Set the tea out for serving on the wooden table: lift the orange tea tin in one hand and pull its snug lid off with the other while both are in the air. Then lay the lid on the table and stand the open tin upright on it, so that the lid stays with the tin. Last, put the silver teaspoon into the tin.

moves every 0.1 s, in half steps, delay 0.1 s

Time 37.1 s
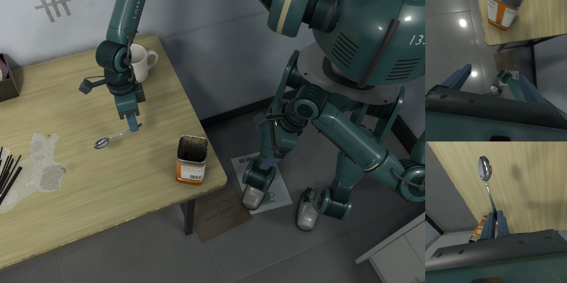C560 R466731392516596476477527593008e482632460 L546733383468595499496500600103e627708351

R538462485499526474500
R540462485499526474500
R540462485499526474500
R540464483499528474500
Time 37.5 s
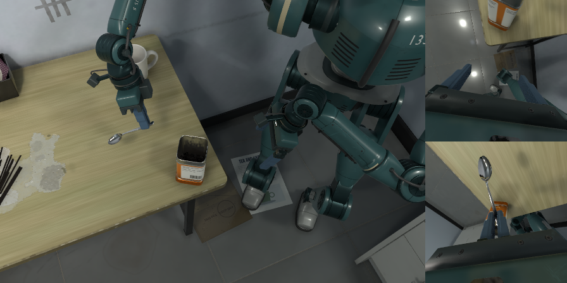C560 R476721389530591470506530595008e484629463 L546733383468595499496500600103e627708351

R540464483499528474500
R542464483499526474500
R540464483499526476500
R541468481499528474500
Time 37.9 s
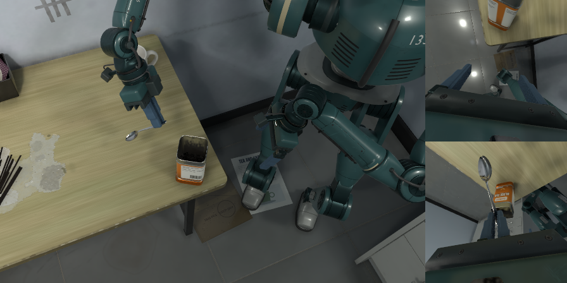C560 R483714385539585463528527592008e485627465 L546733383468595499496500600103e627708351

R541468481499528474500
R543468481499526474500
R543468481499526474500
R543470479499526474500
